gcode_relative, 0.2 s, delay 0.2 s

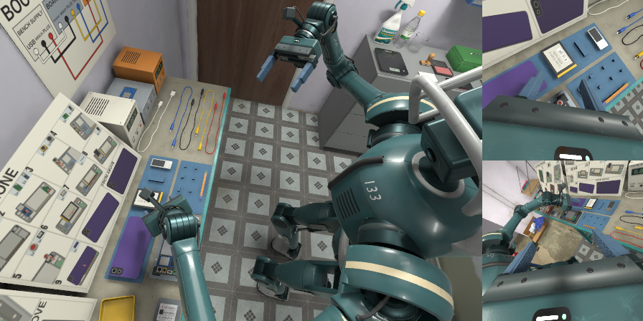R 396 -154 338, 17 86 -48, 82 -39 -41, 110. L 563 199 64, 55 -29 -78, -47 -88 0, 69. Base. Camera 339 368 750, 10 -52 -85, -91 -39 14

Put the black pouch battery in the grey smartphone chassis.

T2 G91 G1 X13.4 Y-4.6 Z-0.1 A0.0 B0.0 C8.5 S68.7
